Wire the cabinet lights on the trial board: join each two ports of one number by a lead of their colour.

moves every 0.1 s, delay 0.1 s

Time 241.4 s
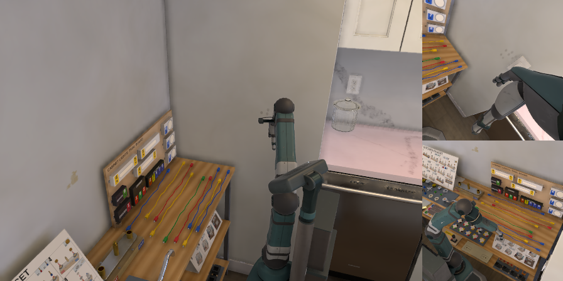C528 R570684597500600500506500600096t515488623i521606624m504606625e569701512

hold
R500499500
R500497500e500497500
R500494500e500493499
R500490500e500489499
R500487500e500486500
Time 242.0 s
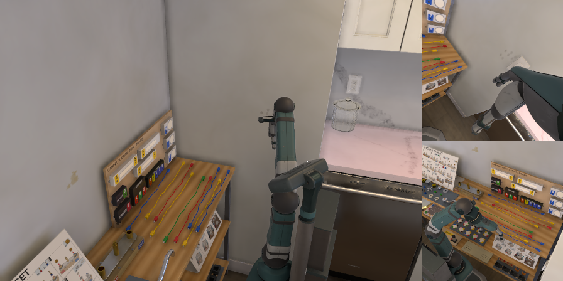C528 R570682597500600500506500600096t515488623i521606624m504606625e569698512

R500484500e500483500
R500481500e500481500
R500478500e500479502
R500475500e500479504
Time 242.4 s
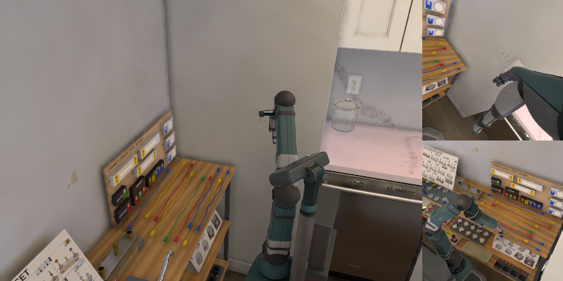C528 R570676597500600500506500600096t515488623i521606624m504606625e569693512

R500475501e500479504
R500477501e500479502
R500479500e500479500
R500479499e500479499
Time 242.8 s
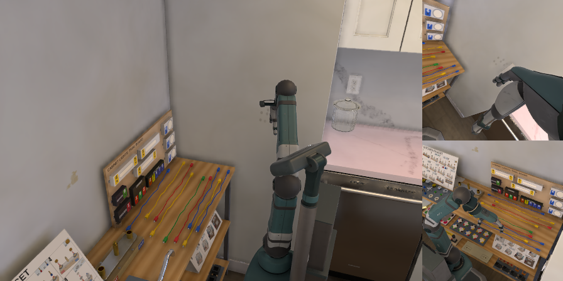C528 R570665598500600500506500600096t515488623i521606624m504606625e569683513

R500479500e500479499
R500480500e500479499
R500479500e500479500
R500480500e500480499
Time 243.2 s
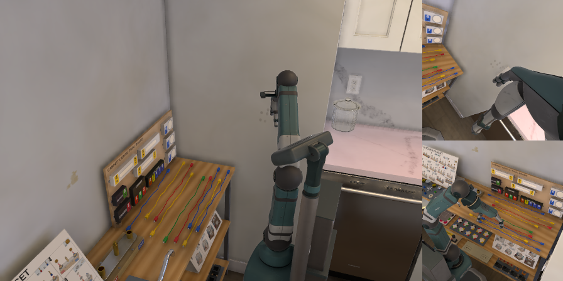C528 R570656597500600500506500600096t515488623i521606624m504606625e569674513

R500480500e500479500
R500480500e500479500
R500479500e500479501
R500479500e500479501
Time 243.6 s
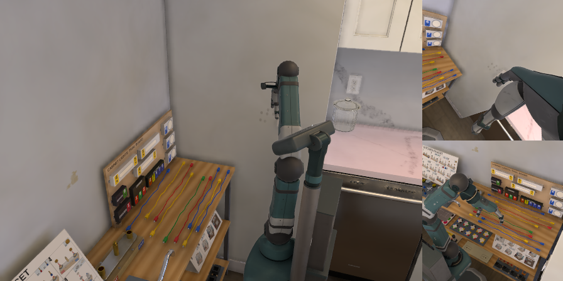C528 R570647597500600500506500600096t515488623i521606624m504606625e569665513

R500480500e500480500
R500480500e500480500
R500480500e500480500
R500480501e500480500
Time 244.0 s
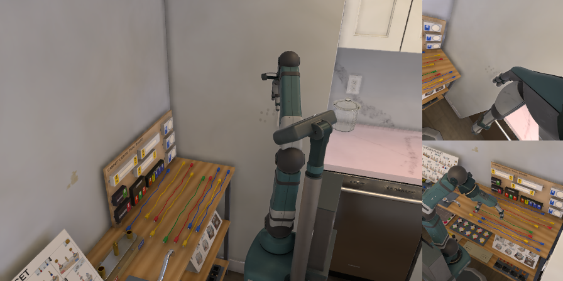C528 R570637597500600500506500600096t515488623i521606624m504606625e569654513

R500480500e500480499
R500480500e500480499
R500480500e500480499
R500479500e500479500
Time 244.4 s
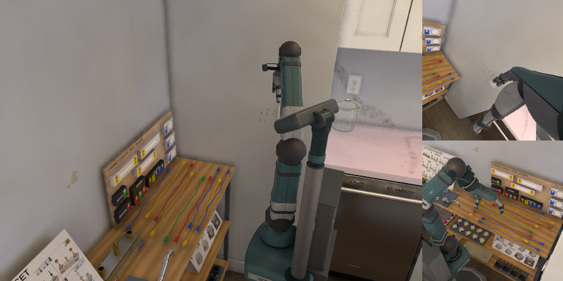C528 R570628597500600500506500600096t515488623i521606624m504606625e569645513

R500479500e500479499
R500479500e500479500
R500480500e500480500
R500481500e500480499
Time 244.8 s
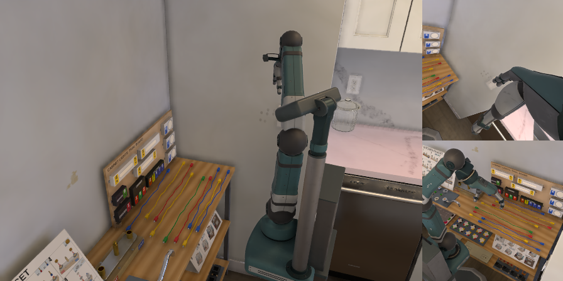C528 R570620597500600500506500600096t515488623i521606624m504606625e569639513

R500480500e500480500
R500479500e500480501
R500480501e500480500
R500481501e500480499
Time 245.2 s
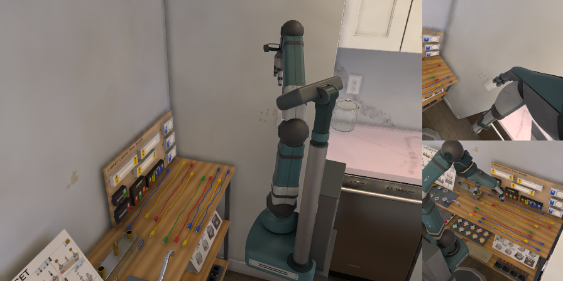C528 R570611597500600500506500600096t515488623i521606624m504606625e569628513

R500479500e500479500
R500478500e500479501
R500480500e500479499
R500480500e500479499
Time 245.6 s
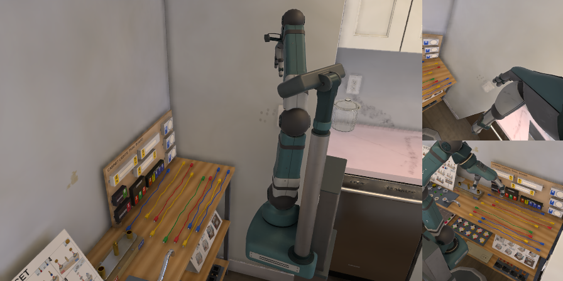C528 R570603597500600500506500600096t515488623i521606624m504606625e569621513

R500479500e500479500
R500479500e500479500
R500479500e500479500
R500480500e500480499
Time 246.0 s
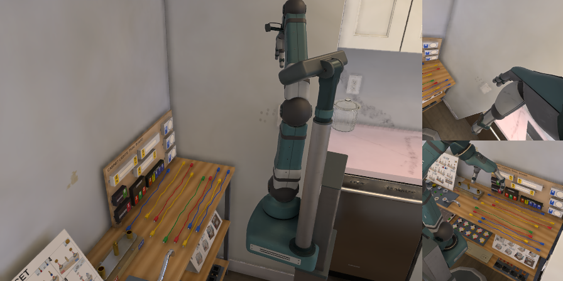C528 R570594597500600500506500600096t515488623i521606624m504606625e569612513

R500483500e500480497
R500487500e500482494
R500489500e500486496
R500492500e500492499
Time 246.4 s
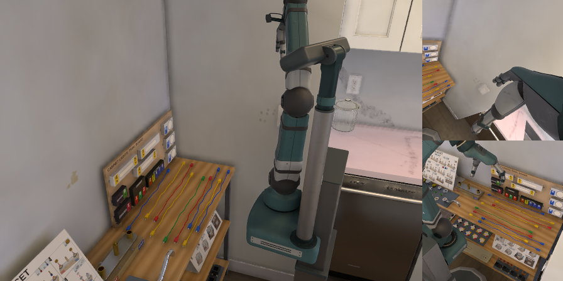C528 R570586597500600500506500600096t515488623i521606624m504606625e569603512

hold
hold
hold
R500496500e500497501
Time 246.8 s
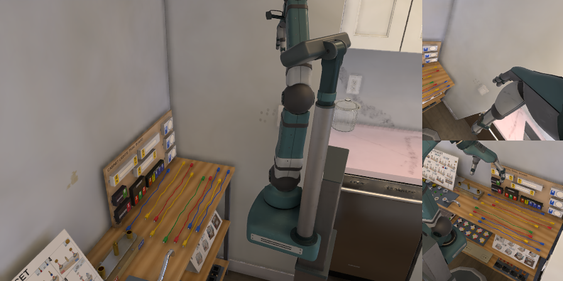C528 R570585597500600500506500600096t515488623i521606624m504606625e569601512

R500490500e500490500
R500484500e500483500
R500482500e500481499
R500486500e500485499
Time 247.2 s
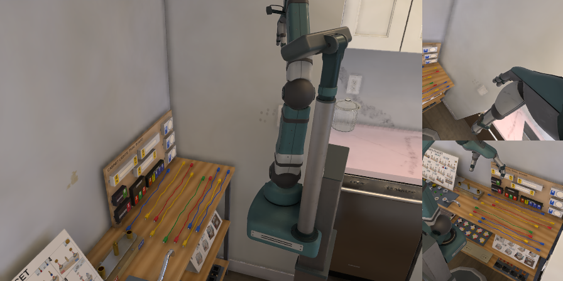C528 R570579597500600500506500600096t515488623i521606624m504606625e569597512

hold
hold
R500499500
hold
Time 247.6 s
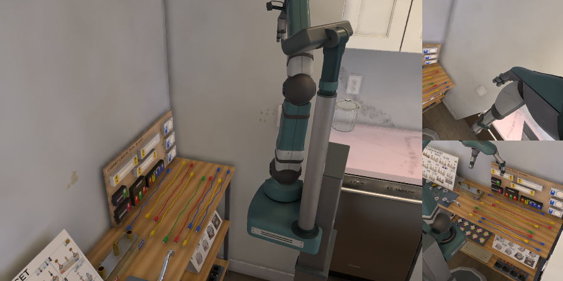C528 R570577597500600500506500600096t515488623i521606624m504606625e569594511

hold
hold
Ri499500500m500491500
Ri497500500m500470494
Ri495500500m501448474
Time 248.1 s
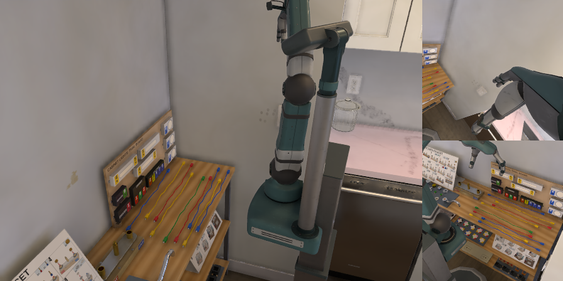C528 R570577597500600500506500600096t515488623i521606624m504600625e569594512

Ri495500500m502451454
Rm502472458
Rm501491476
hold
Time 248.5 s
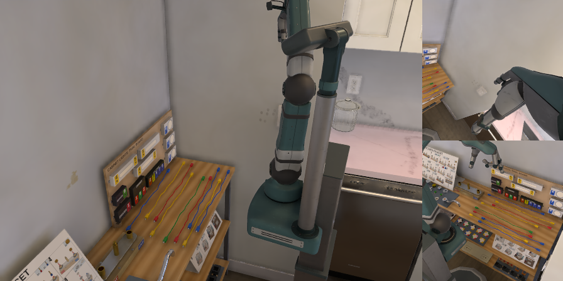C528 R570577597500600500506500600072t515488623i515605624m506544578e569594512

hold
hold
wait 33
R493503508500497500500t500508502i500486502
R485504517500494500500t500511502i500483502
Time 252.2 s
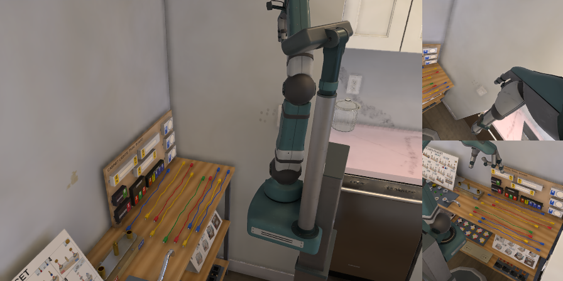C528 R570577598500600500505500600071t515488623i515605624m506543574e569594512

R475502527500491501500t500514501i500485501
R465500532500490501500t500511500i500489500
R454503531501488502500t500509499i500490499
R446509528501487503500t500510500i500489500
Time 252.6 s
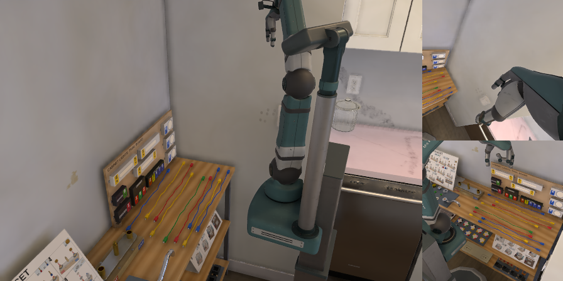C528 R556578611499600500489500599042t515505625i515582625m506543574e571592523

R444520521501488503500t500511500i500488500
R445531514501489504500t500511500i500489500
R448540507501491504500t500509500i500494500
R452545502500492504500t500509500i500496500
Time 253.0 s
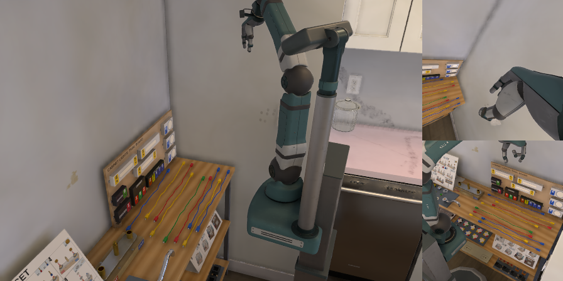C528 R534591619495600500473498596023t515518625i515570625m506543574e572592525

R455549499500493504500t500502499i500495499
R458551497500494505500t501514496i502482495m500500498
R460553494500495505500t500504499i500496499m500501500
R462553492500495505500t501514497i502490497m500500498
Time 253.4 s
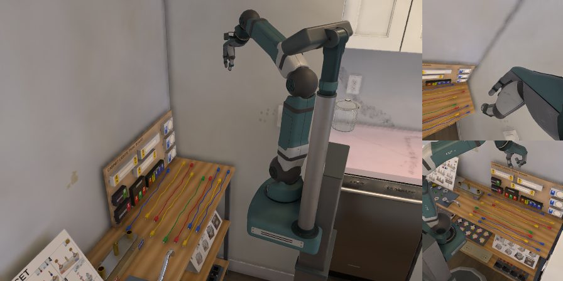C528 R516612619489599499465497593007t516529623i516558623m506543573e575592520

R463554492499496505500t499497502i499510503m500500501
R464555491499496505500
R465555489499496505500i498509502
R466555488499497505500
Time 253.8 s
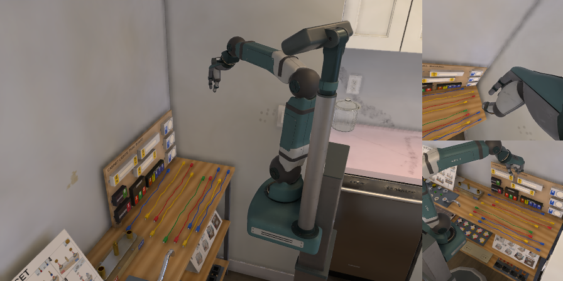C528 R503633617484599498460495591012t515527624i516566626m506543574e576592520

R467555487498497505500
R467556487498497504500
R468556486498497504500
R469556485499497505500
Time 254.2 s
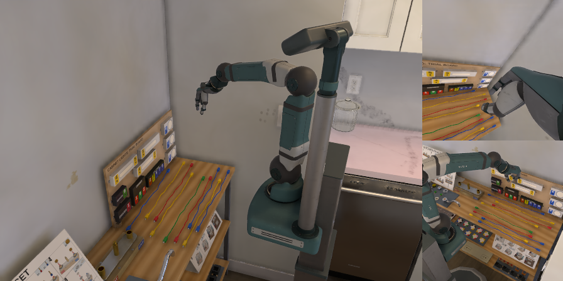C528 R488656612479598495456495590015t515526624i515567625m506543574e574592524

R469556484499497505500
R469556484498497505500
R469556484498498504500
R470556483497498504500
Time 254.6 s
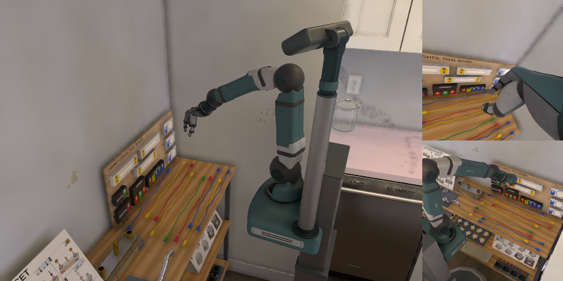C528 R473683605472596491452494587015t515526624i515567625m506543574e562592535

R471556482497498504500
R471555482498497504500
R471556481498497504500
R471556481498497504500
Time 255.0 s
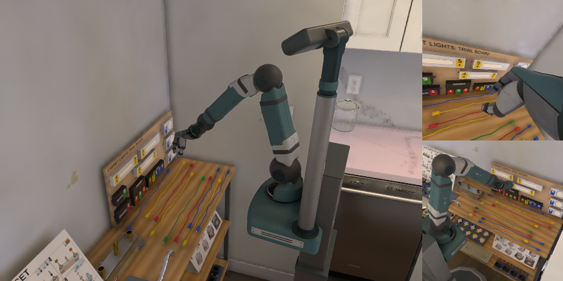C528 R462704599469594487449495586015t515526624i515567625m506543574e550596544

R471556480498497504500
R472555480497498504500
R472555480497498504500
R472555480498497503500
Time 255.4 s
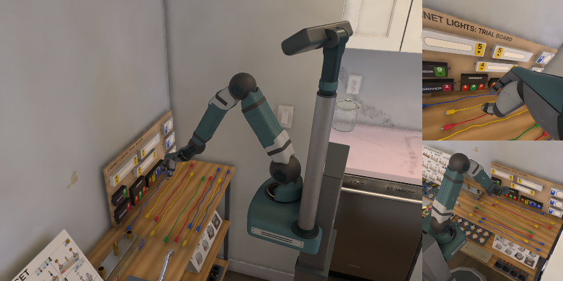C528 R448730590464592482445495584015t515526624i515567625m506543574e525610555

R473555479498497503500
R474555480498497503500
R477550482498497502500
R482543485498498502500
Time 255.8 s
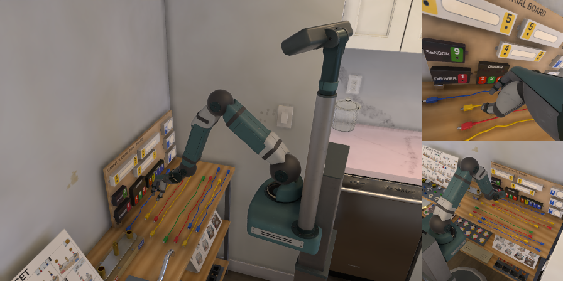C528 R437753582463590477441496581015t515526624i515567625m506543574e507628558

R488533489499499502500
R493523494
R497512497
R500504499500500500500
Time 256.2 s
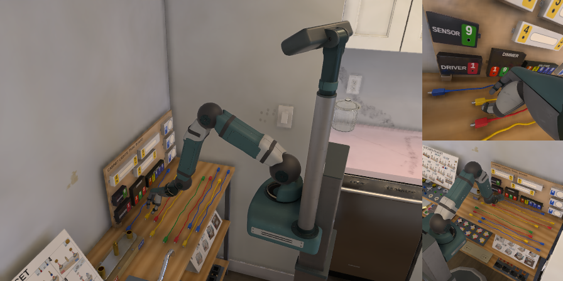C528 R433764579461589476440496580015t515526624i515567625m506543574e501637558

hold
hold
hold
R495505498500499500500
R491510496
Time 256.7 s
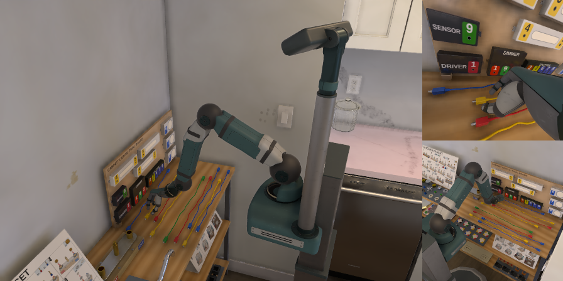C528 R432765579462589476440496580015t515526624i515567625m506543574e500638558

R491513496500499500500
R494513497500499500500
R498511499
R500508500
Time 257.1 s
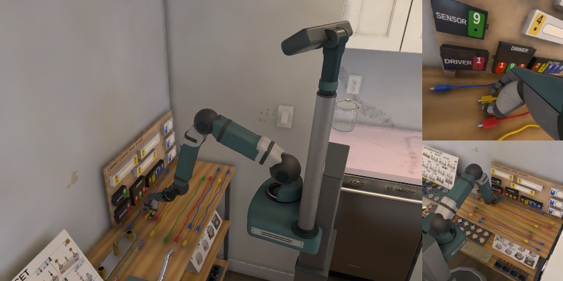C528 R429769577462589475439496579014t516526624i515567625m506543574e498643558

R500508500
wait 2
Rt499498501
Rt499503501i500495500
hold
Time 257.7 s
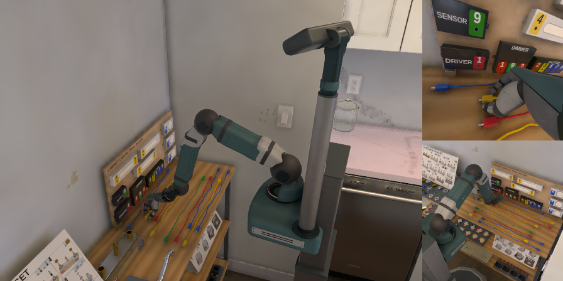C528 R430769577462589475439496579013t516528624i515567625m506543574e498643558

Rt499504500i500495500
Rt498504500i500495500
Rt498504500i501495500
Ri501494500
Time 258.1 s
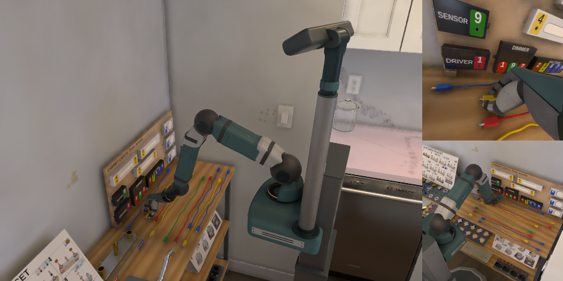C528 R429770577462589475439496579006t517531625i515561626m506543574e498643558

Rt498501499i500498499
Rt498507498i501492497m500500499
Rt499514496i502487495m500500497
Rt500519494i503484494
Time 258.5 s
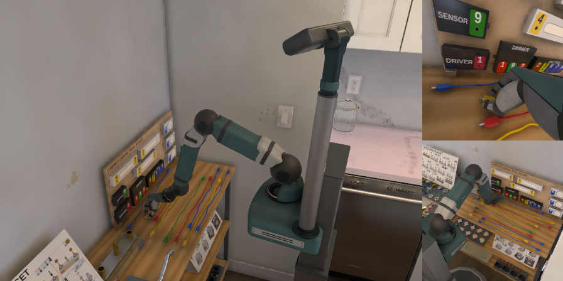C528 R430770577462589475439496579004t518531624i516556625m506543574e498643558

Rt499518494i502486494m500500497
Rm500500497
R500504502i503485494m500500497
R500496502m500500497
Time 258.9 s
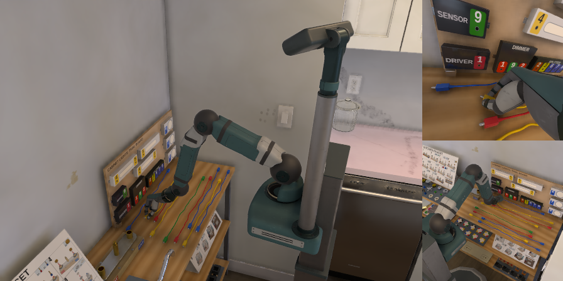C528 R429770577462589475439496579001t519534624i516556625m506544570e498643558

R501485503500501500500m500500497
R505472510497505500500t498514495i501487495m500500497
R510465517494509498500t498509498i500493498m500500497
R515469528490514497500t499507498i501494498m500500497
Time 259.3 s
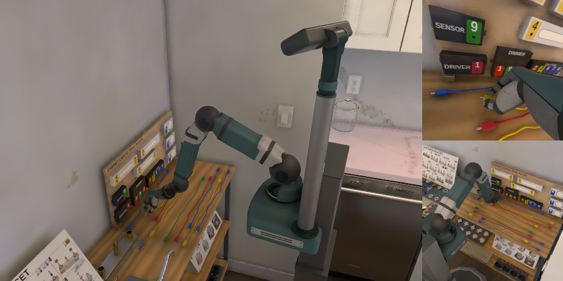C528 R430764578461589474441498581001t517534624i516556625m506544566e500638558

R518477537488519497500
R518485543487521497500m500501498
R517491544486522496500
R516496544486523497500
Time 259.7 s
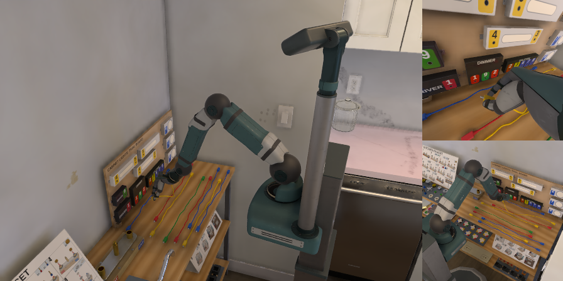C528 R438753595456585469468517593002t516534624i516557625m506545563e511628564

R516501544487523497500t501509498i501491497
R516505545487522497500t501507498i501493498
R515508546488522497500t501509497i501492497
R512512547489522498500t501510497i502490496
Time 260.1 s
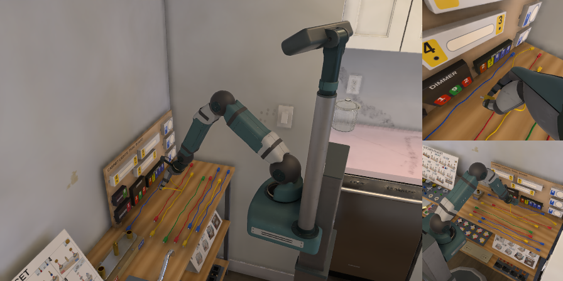C528 R444753611450580468497535594003t517534624i516557625m506545563e514629570

R508514548490521498500t500508498i501491497
R496514542492516498500t500510497i501490497
R486512533494510499500t501512496i502488496
R482508521t501514495i502487495
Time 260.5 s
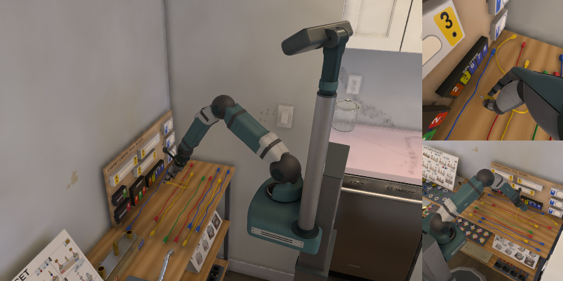C528 R445759631443577472526550583002t517534624i516557625m506545563e513641581

R484504511t501516495i503485494
R491501504t501516494i503484493
R498500501500500500500t501513496i502487495
Rt500508498i500492497
